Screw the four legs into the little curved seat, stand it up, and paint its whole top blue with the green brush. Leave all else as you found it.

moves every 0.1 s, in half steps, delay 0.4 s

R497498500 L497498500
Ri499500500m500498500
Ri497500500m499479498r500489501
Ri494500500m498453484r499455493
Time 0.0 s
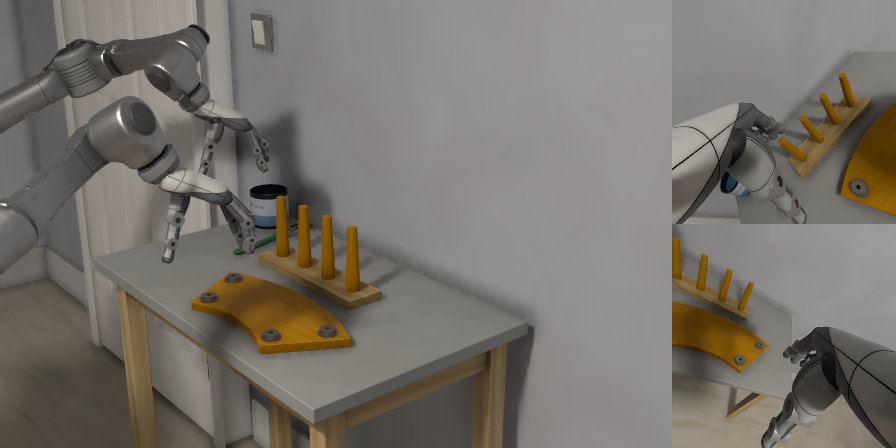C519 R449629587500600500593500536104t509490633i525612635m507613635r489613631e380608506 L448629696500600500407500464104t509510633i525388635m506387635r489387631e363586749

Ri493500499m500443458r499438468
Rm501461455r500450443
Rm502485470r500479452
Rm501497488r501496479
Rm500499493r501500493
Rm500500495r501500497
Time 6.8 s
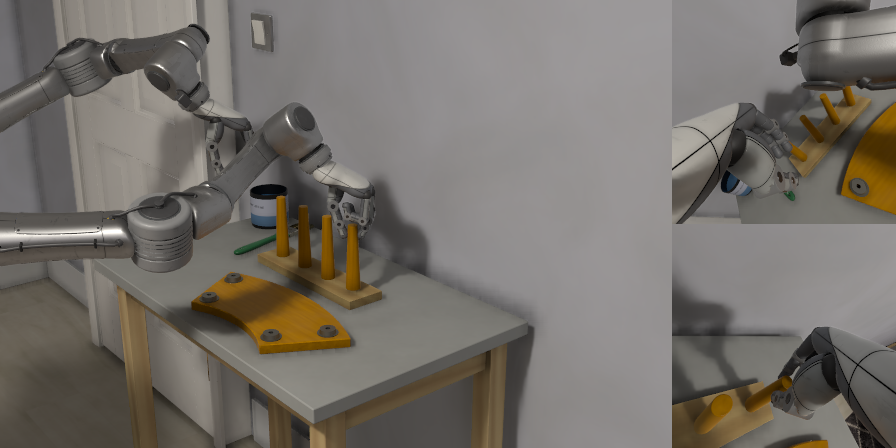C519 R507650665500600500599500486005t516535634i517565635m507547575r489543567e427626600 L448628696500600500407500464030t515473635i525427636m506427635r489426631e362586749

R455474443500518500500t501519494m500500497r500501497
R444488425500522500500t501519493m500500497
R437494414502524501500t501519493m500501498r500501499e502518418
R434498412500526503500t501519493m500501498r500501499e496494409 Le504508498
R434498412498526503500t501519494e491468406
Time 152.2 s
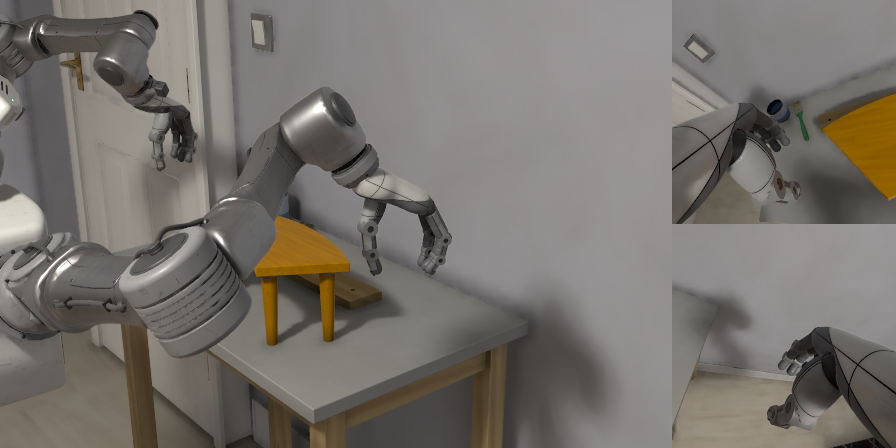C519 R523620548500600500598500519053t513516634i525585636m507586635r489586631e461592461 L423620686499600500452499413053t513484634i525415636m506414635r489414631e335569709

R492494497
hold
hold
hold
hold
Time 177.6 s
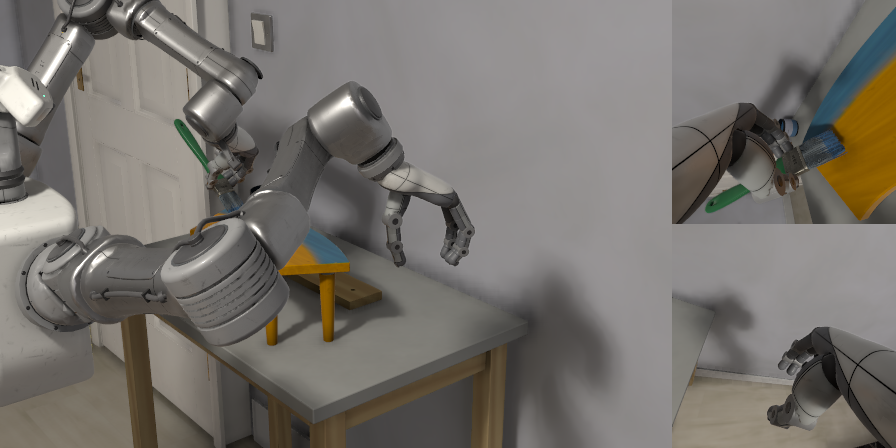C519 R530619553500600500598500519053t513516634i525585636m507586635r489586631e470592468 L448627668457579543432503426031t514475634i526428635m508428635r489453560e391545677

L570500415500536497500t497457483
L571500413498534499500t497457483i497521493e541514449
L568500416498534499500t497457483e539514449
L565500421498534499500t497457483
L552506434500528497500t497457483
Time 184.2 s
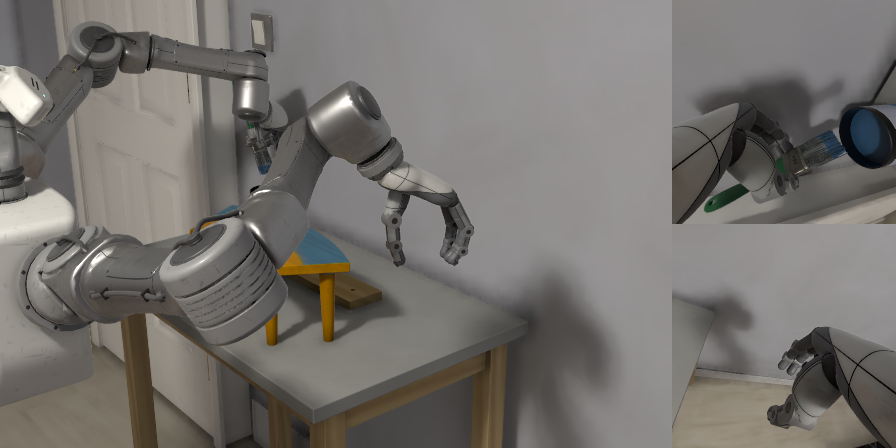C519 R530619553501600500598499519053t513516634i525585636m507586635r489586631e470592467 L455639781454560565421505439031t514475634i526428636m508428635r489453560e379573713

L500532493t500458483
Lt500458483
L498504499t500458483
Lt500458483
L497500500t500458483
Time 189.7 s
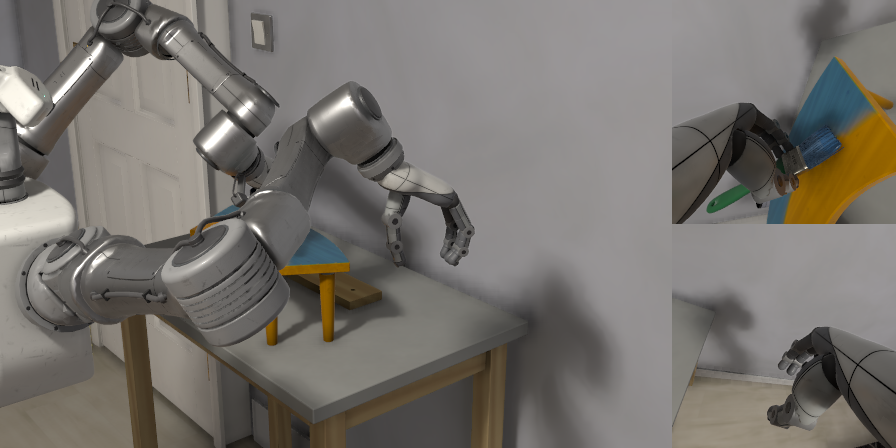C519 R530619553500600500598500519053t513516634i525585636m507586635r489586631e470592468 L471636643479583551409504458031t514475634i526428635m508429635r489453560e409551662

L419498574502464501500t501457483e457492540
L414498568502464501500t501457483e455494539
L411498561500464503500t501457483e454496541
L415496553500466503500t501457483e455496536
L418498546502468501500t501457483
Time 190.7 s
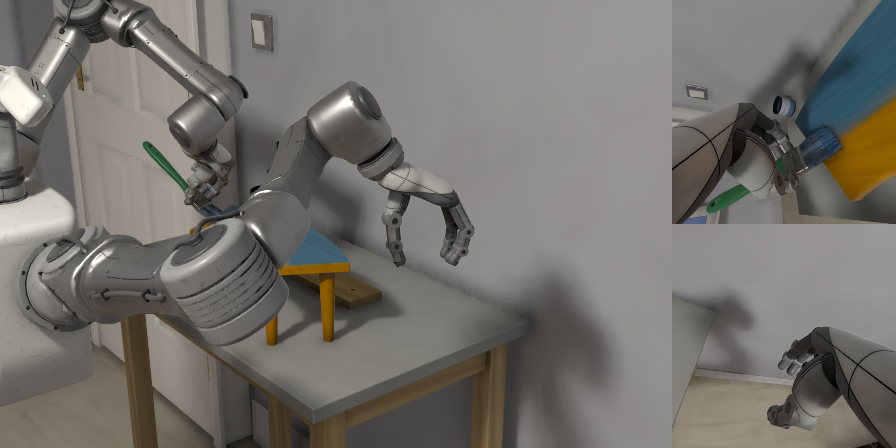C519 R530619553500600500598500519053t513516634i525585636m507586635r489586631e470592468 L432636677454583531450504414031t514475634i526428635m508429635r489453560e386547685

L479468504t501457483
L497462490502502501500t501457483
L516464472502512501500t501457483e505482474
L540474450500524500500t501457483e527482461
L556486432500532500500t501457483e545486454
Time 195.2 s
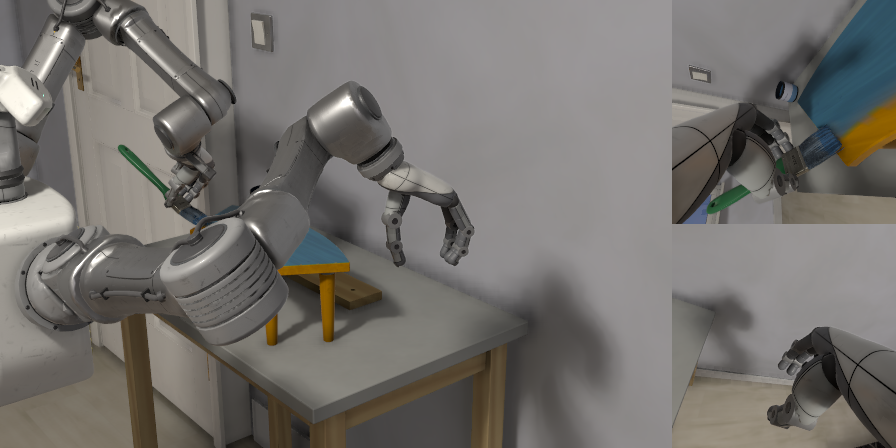C519 R530619553500600500598500519053t513516634i525585636m507586635r489586631e470592468 L423635673451583527457503410031t514475634i526428635m507429635r489453560e384546684

L517464470502514501500t501457483e505482471
L539478452502524501500t501457483e527484458
L553490437500534500500t501457483e541488453
L560498430500538500500t501457483e548494453
L562498429500540500500t501457483e548496453
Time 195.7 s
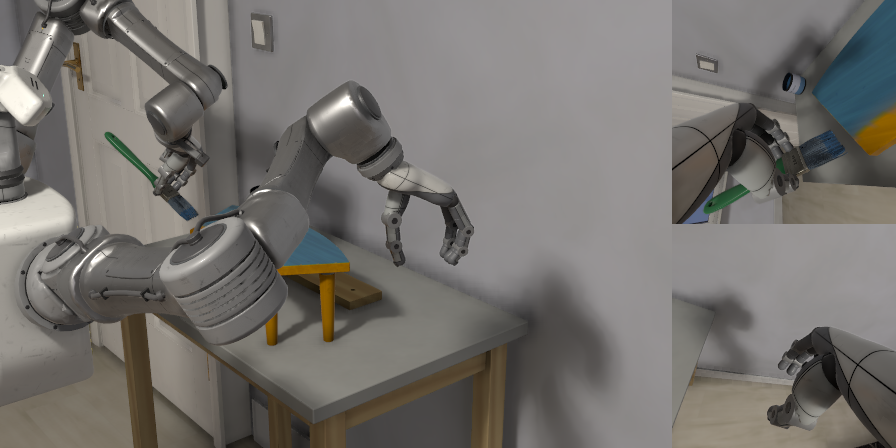C519 R529619553501600500598499519053t513516634i525585636m507586635r489586631e470592468 L420629673450583525460503409031t514475634i526428635m507429635r489453560e377544686

L560500428498540499500t501457483e545500454
L560500428498540499500t501457483e541502456
L560500428498540499500t501457483e540504457
L562498429500540497500t501457483e537506461
L562500429500540497500t501457483e538506463
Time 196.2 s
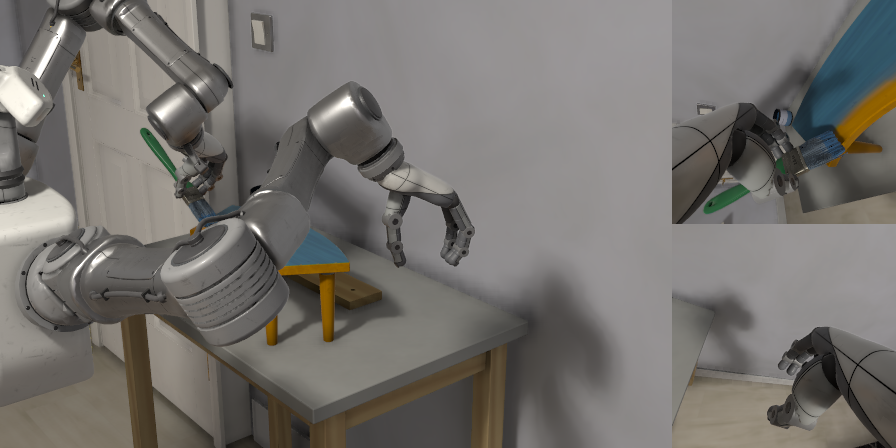C519 R530619553500600500598500519053t513516634i525585636m507586635r489586631e470592468 L435627657459582540434503425031t514475634i526428635m507429635r489453560e387541674

L562500429498542499500t501457483e535508467
L562500429498542499500t501457483e534510468
L559500432498540499500t501457483e532514471
L551506443498532499500t501457483e530516477
L538512456498526499500t501457483e528516483
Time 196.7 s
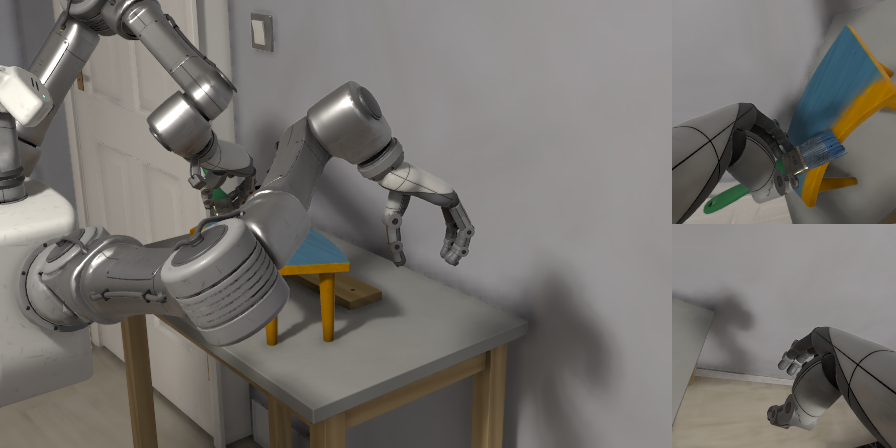C519 R530619553500600500598499519053t513516634i525585636m507586635r489586631e470592468 L452627639475582551412503452031t514475634i526428635m507429635r489453560e397542663

L523522477498516499500t501457483e523514490
L508530493t501457483
L495530514500496497500t501457483
L485524529500488497500t501457483
L476514552498478499500t501457483
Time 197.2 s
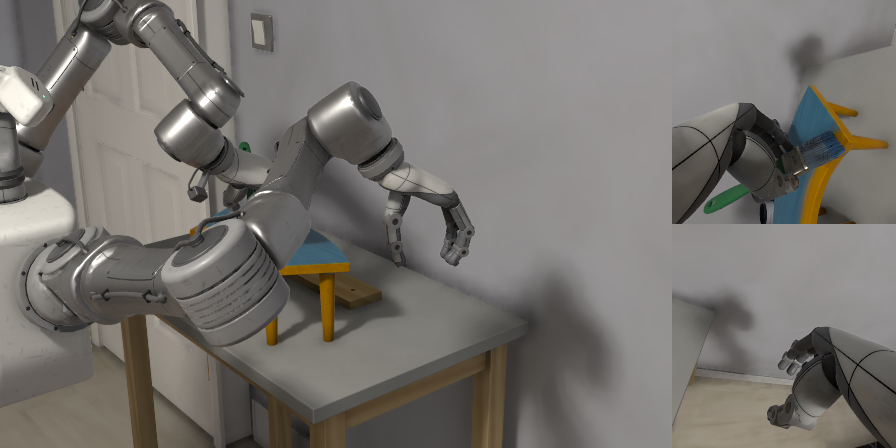C519 R530619553500600500598500519053t513516634i525585636m507586635r489586631e470592468 L465629624490582556402503479031t514475634i526428635m507429635r489453560e404544656

L465508569500468500500t501457483i496523491
L455502579500462500500t501457483
L448500581500460500500t501457483
L441498578500460500500t501457483e473494535
L436498574502460501500t501457483
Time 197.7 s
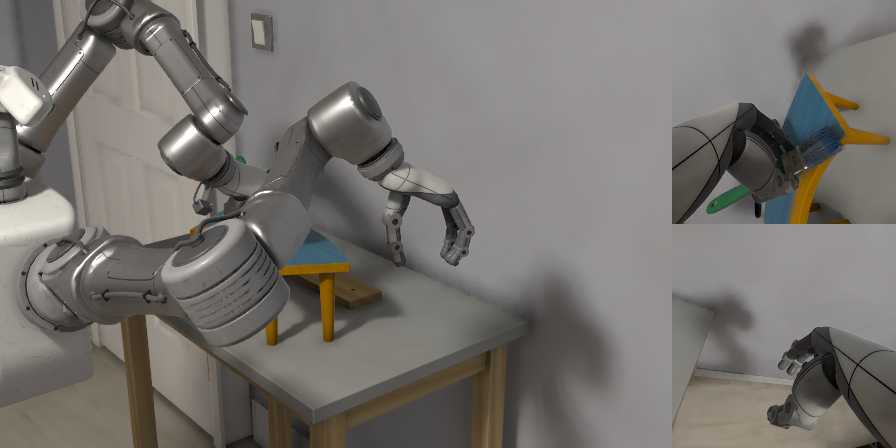C519 R530619553500600500598500519053t513516634i525585636m507586635r489586631e470592468 L463635631486583554405503469031t514475634i526428635m507429635r489453560e406546657

L431498568502460501500t501457483
L426498564502460501500t501457483
L424498560502460501500t501457483
L419498554502460501500t500457483e464496531
L419498547502462501500t500457483e465494526
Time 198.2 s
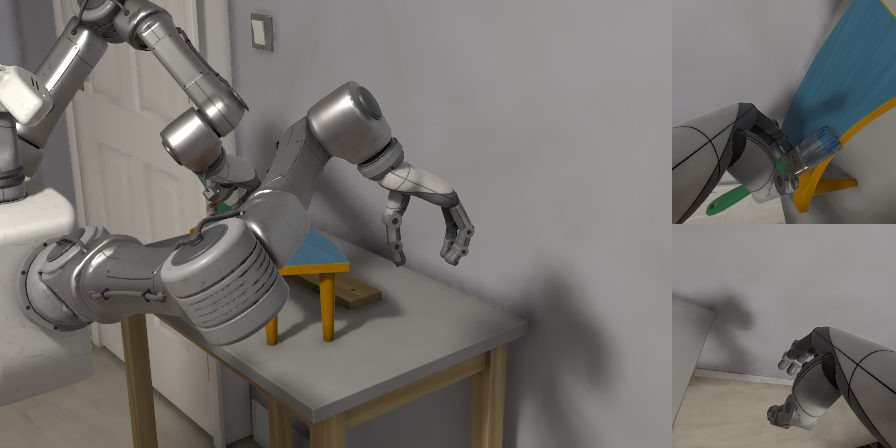C519 R530619553500600500598500519053t513516634i525585636m507586635r489586631e470592468 L448636650469583546421504439031t514475634i525428635m507429635r489453560e400545668

L425496539502464501500t500457483e466496525
L437496527500470503500t500457483e473498522
L447498520500476503500t500457483
L458496516500482503500t500457483
L466492512502486501500t500457483
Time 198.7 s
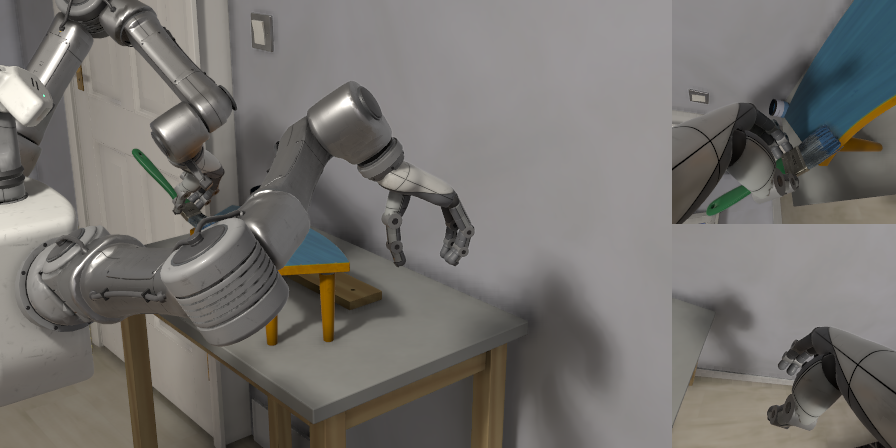C519 R530619553500600500598500519053t513516634i525585636m507586635r489586631e470592468 L429636664456583533446504416031t514475634i525428635m507429635r489453560e390544677

L473478509500488500500t500457483
L480466510500490500500t500457483
L496460522501488496500t500457483
L512464537502484491500t500457483
L529476557502476487500t500457483e482506517
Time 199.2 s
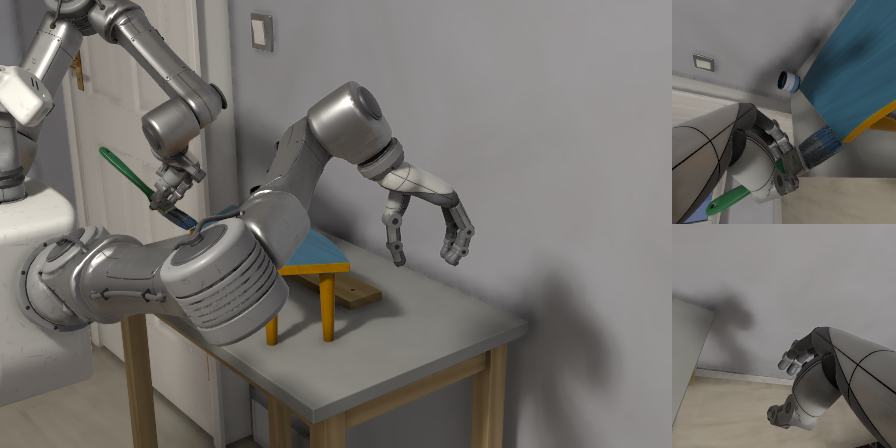C519 R530619553500600500598500519053t513516634i525585636m507586635r489586631e470592468 L417634668450583524462504408031t514475634i525428635m507429635r489453560e383544682

L542488574503470482500t500457483e494512521
L547494583506468479500t500457483e502518524
L548498586507468478500t500457483e506520525
L548498586507468478500t499457483e510522523
L549500585505468476500t499457483e514522521
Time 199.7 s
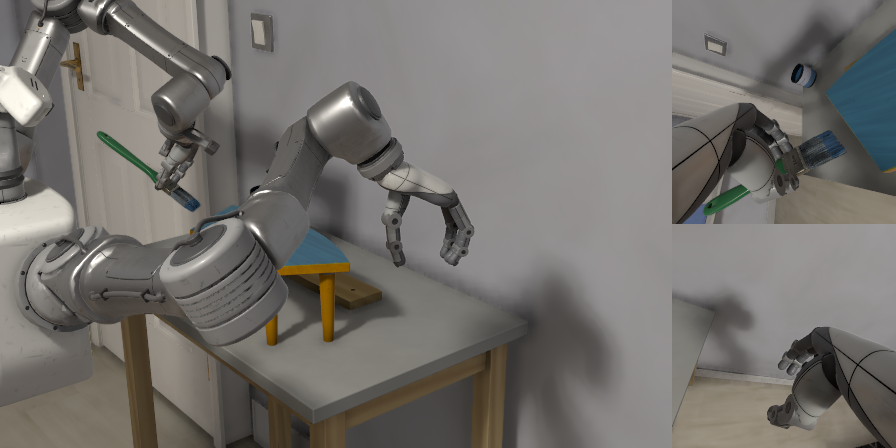C519 R530619553500600500598499519053t513516634i525585636m507586635r489586631e470592468 L420627677453586517477506403031t514475634i525428635m507429635r489453560e375543686

L549506585505468476500t499457483e520526520
L549516585505468476500t499457483e527530521
L549530585505468476500t499457483
L550540586505468476500t499457483
L549550585507468478500t499457483
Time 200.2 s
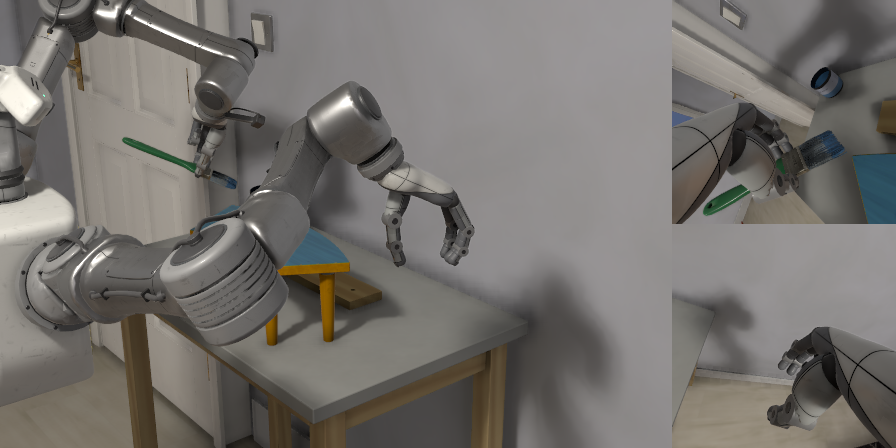C519 R530619553501600500598499519053t513516634i525585636m507586635r489586631e470592468 L434627698466594508508511401031t514475634i525428635m507429635r489453560e376548692

L550554583507468478500t499457483
L548554582505468476500t499457483
L550554583505468476500t499457483
L549554585507466475500t499457483m499519492
L548556582505468476500t499457483e550564513
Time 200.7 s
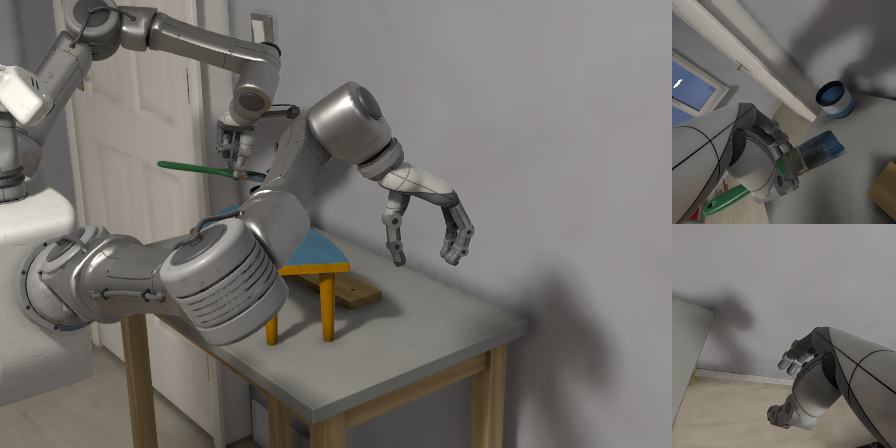C519 R530619553501600500598499519053t513516634i525585636m507586635r489586631e470592468 L448636719482598504538511408031t514475634i525428635m507429635r489453560e384558698

L544558574504472478500t499457483
L538558562505476481500t499457483
L526552542505482486500t498457483
L513542522504490491500t498457483
L505524506t498457483
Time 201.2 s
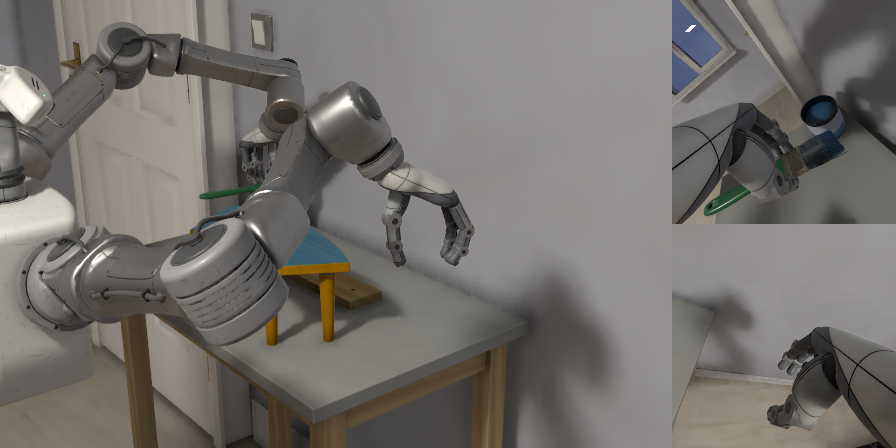C519 R530619553501600500598499519053t513516634i525585636m507586635r489586631e470592467 L461650741499600505564504424031t514475634i525428635m507429635r489453560e395573704

Lt498457483
Lt498457483
Lt498457483
Lt498457483
Lt498457483
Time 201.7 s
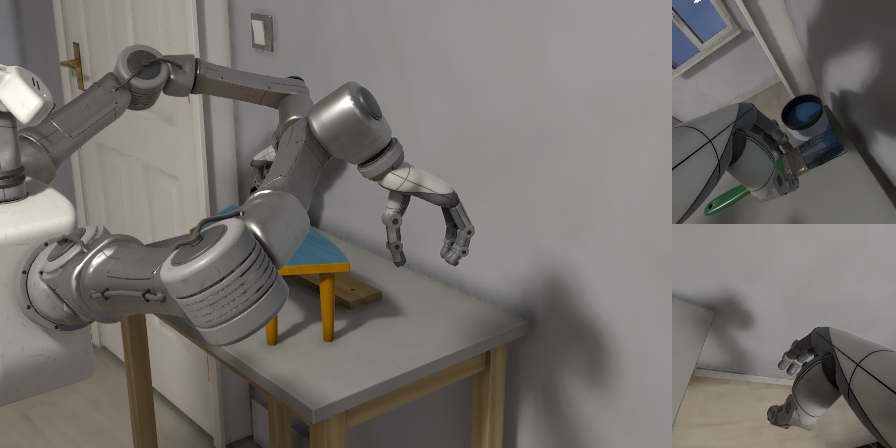C519 R530619553500600500598499519053t513516634i525585636m507586635r489586631e470592467 L467661748507599508573500431031t514475634i525428635m507429635r489453560e402584706

Lt498457483
L498498499t498457483
Lt498457483
Lt498457483
Lt497457483
Lt497457483
L497508500t497457483
L497522500t497457483
L497542500499502502500t497457483e508538513
L496558502t497457483
L496566502497500500500t497457483
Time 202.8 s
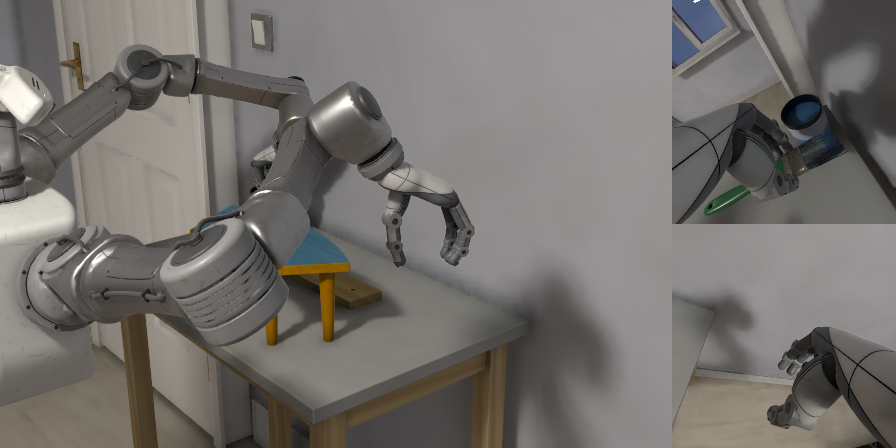C519 R530619553500600500598500519053t513516634i525585636m507586635r489586631e470592467 L467661748507599508573500431031t514475634i525428635m507429635r489453560e402584706

L497562500t497457483
L497550500t497457483i498522492
L497538500t497457483
L498524499t497457483
L497514500t497457483
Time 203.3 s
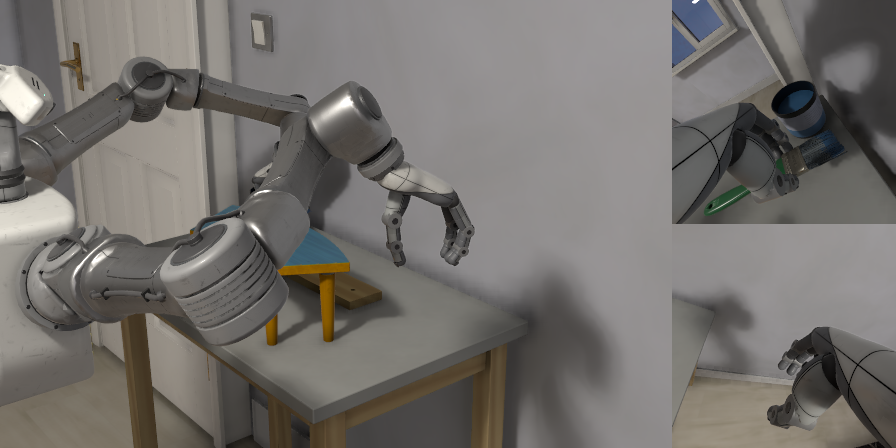C519 R530619553500600500598500519053t513516634i525585636m507586635r489586631e470592467 L467672749506600507572500431031t514475634i525428635m507429635r489453560e403591708

L497506500t497477494i498511497m500510496
L497502500500502500500t500499500i499500500m500501500
Lt500501500i500499500m500499500
hold
Li500499500m500499500
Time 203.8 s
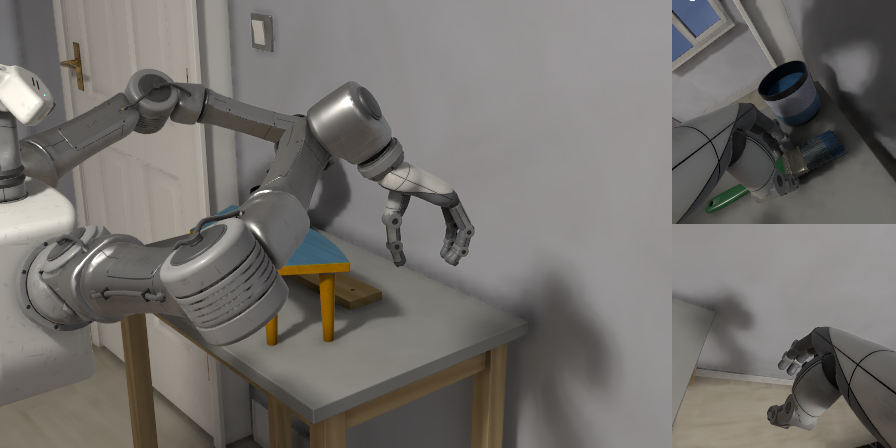C519 R530619553500600500598500519053t513516634i525585636m507586635r489586631e470592467 L467682748506600506572500431031t514475634i527429635m507429635r489453560e405597709

Lt500500499
Lt500503499i500495500m499495500
Lt499505500i500492500m499491500r500502505
Lt499506501i499490500m500489500r500501505
Lt499506501i499491500m500490500r500501506
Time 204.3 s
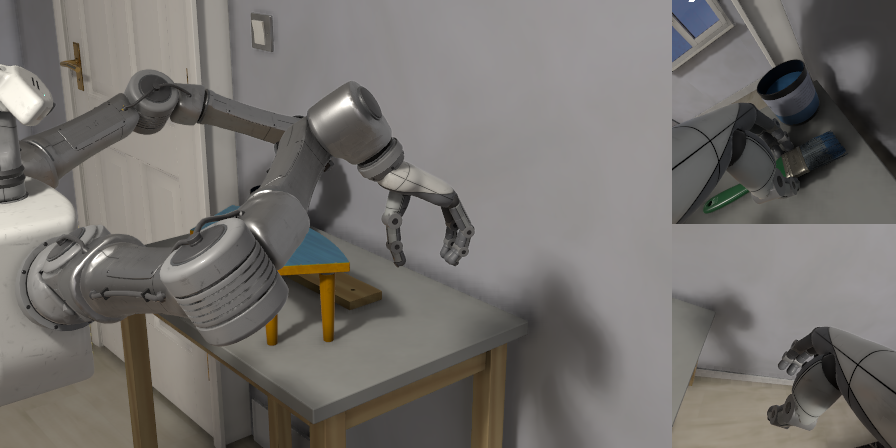C519 R530619553500600500598500519053t513516634i525585636m507586635r489586631e470592467 L467682748506600506572500430036t514478634i527426636m507427635r489453560e405597709

L497496500m500492500r500501505
L497490500t500501500m500494500r500502505
L497476500m500498500
L497462500m500501500r500501502
L496442499m500502500
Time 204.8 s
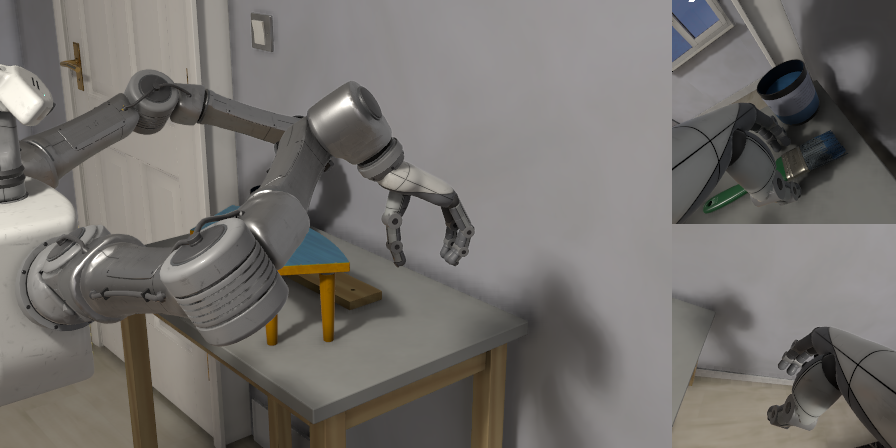C519 R530619553500600500598500519053t513516634i525585636m507586635r489586631e470592467 L467682748506600506572500430056t513486634i526414636m507414635r489455567e405597709

L496424499
L497406500
L497394500
L495390496
L489394492
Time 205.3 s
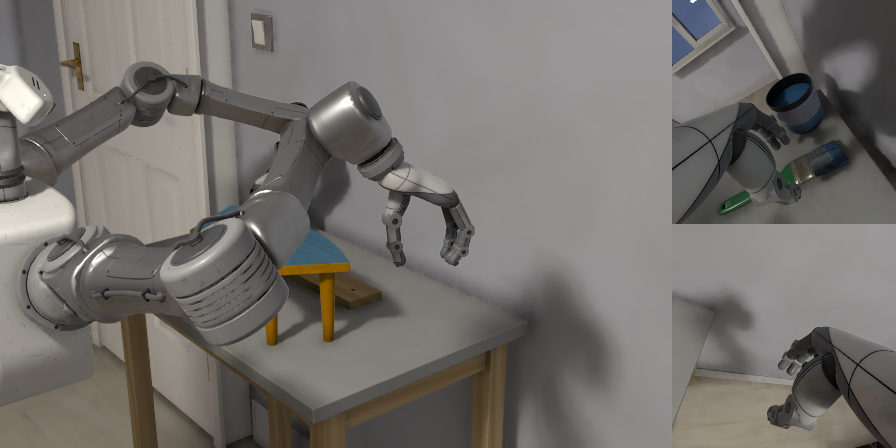C519 R530619553500600500598500519053t513516634i525585636m507586635r489586631e470592467 L467673748506600506572500430058t513486634i526413636m506412635r489457571e403593709

L473404482
L456416469
L441428458e444440495
L432436451e436442494
L437448454e442454496
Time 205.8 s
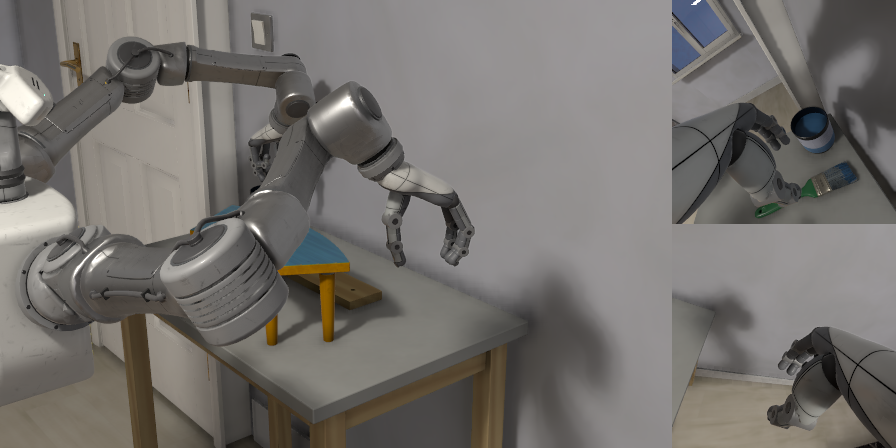C519 R530619553500600500598500519053t513516634i525585636m507586635r489586631e470592467 L465647747507600506572500430058t513486634i526413636m506412635r489457571e399580706

L451460465e457468497
L469478479
L484492491
hold
hold
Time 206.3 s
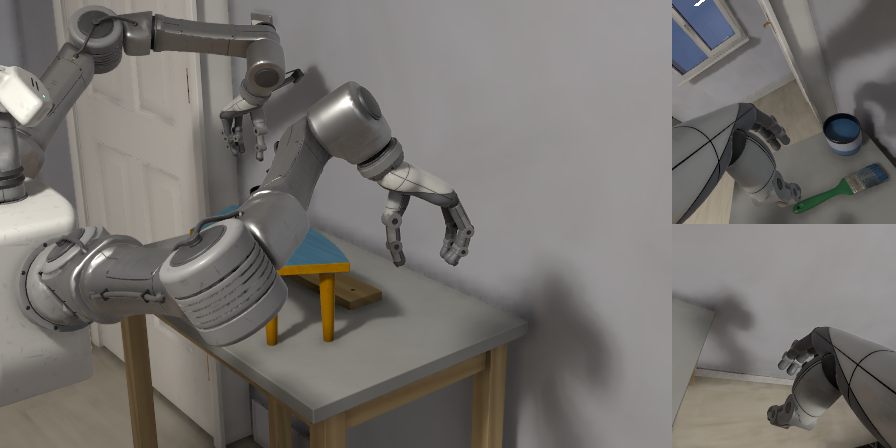C519 R529619553500600500598500519053t513516634i525585636m507586635r489586631e470592467 L450629736507599507571500430058t513486634i526413636m506412635r489457571e381564705

hold
hold
hold
hold
hold
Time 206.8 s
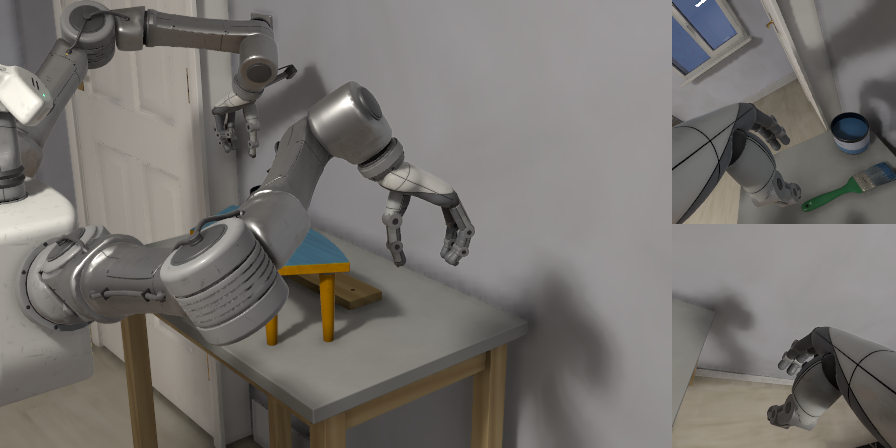C519 R530619553500600500598500519053t513516634i525585636m507586635r489586631e470592468 L449628735506600506572500430058t513486634i526413636m506412635r489457571e379563705

L497498500
hold
hold
hold
hold
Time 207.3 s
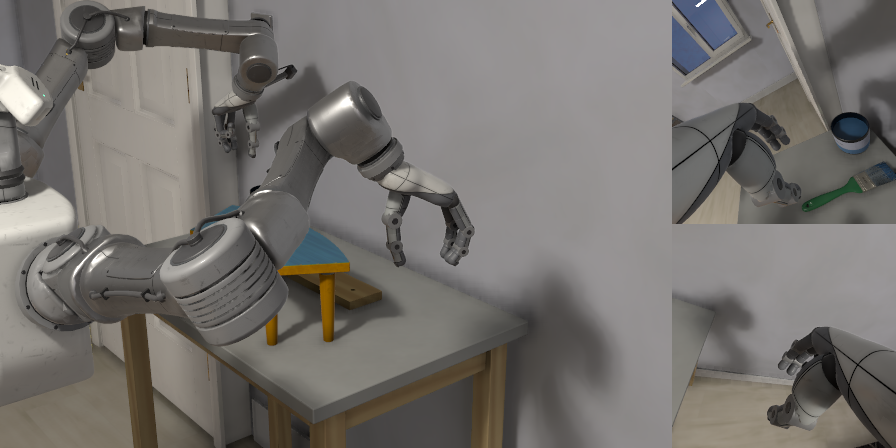C519 R530619553500600500598500519053t513516634i525585636m507586635r489586631e470592467 L449628735506600506572500430058t513486634i526413636m506412635r489457571e380563705

hold
hold
hold
hold
hold
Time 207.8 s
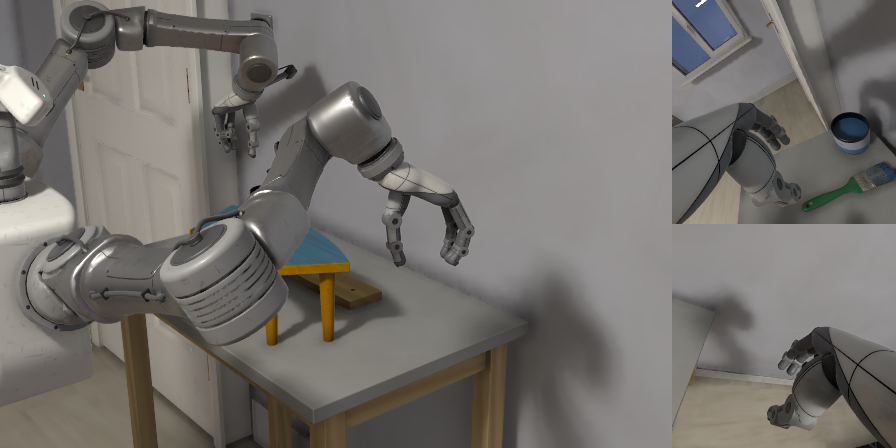C519 R530619553500600500598500519053t513516634i525585636m507586635r489586631e470592467 L449628735506600506572500430058t513486634i526413636m506412635r489457571e380563705

done
